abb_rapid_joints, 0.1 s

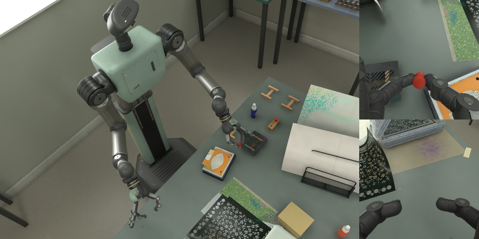R joints -11 -8 27 123 -21 -55 96, 538 -379 960, 80 -17 -57, -20 -98 0, 43, tips 0 -32 129, 23 99 133, 0 29 130, -23 102 129. L joints -3 23 -12 116 -26 -62 133, 557 200 906, 66 -10 -74, -14 -99 1, 9, tips 0 15 144, 23 -84 143, 0 -12 146, -23 -84 143. Torso joints 831. Base. Camera 1108 -444 2293, -52 31 -80, 66 73 -15
T_ROB_R: MoveAbsJ [-10.6,-7.6,26.7,123.0,-20.8,-54.7,96.3], vmax, fine, tool0;
T_ROB_R: g_MoveTo 43.2;
T_ROB_R: Set_thumb [0.0,-31.6,128.8];
T_ROB_R: Set_index [23.0,98.7,132.6];
T_ROB_R: Set_middle [0.0,29.3,130.4];
T_ROB_R: Set_ring [-23.0,102.5,129.0];
T_ROB_L: MoveAbsJ [-3.2,22.9,-11.9,115.9,-26.4,-61.8,133.4], vmax, fine, tool0;
T_ROB_L: g_MoveTo 8.9;
T_ROB_L: Set_thumb [0.0,14.7,144.4];
T_ROB_L: Set_index [23.0,-84.3,142.9];
T_ROB_L: Set_middle [0.0,-11.9,145.5];
T_ROB_L: Set_ring [-23.0,-84.3,142.9];
Set_torso [830.6];
Set_base [0.0,0.0,0.0];

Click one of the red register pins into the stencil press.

T_ROB_R: MoveAbsJ [-10.5,-7.5,26.7,122.9,-21.0,-54.7,96.4], vmax, fine, tool0;
T_ROB_R: g_MoveTo 43.1;
T_ROB_R: Set_thumb [0.0,-31.2,128.8];
T_ROB_R: Set_index [23.0,102.3,129.2];
T_ROB_R: Set_middle [0.0,29.4,130.3];
T_ROB_R: Set_ring [-23.0,102.5,128.9];
T_ROB_L: MoveAbsJ [0.6,19.0,-16.1,113.4,-30.3,-65.1,132.4], vmax, fine, tool0;
T_ROB_L: g_MoveTo 0.0;
T_ROB_L: Set_thumb [0.0,6.2,140.9];
T_ROB_L: Set_index [23.0,-89.2,139.5];
T_ROB_L: Set_middle [0.0,-0.4,140.7];
T_ROB_L: Set_ring [-23.0,-89.2,139.5];
Set_base [0.0,0.1,0.0];
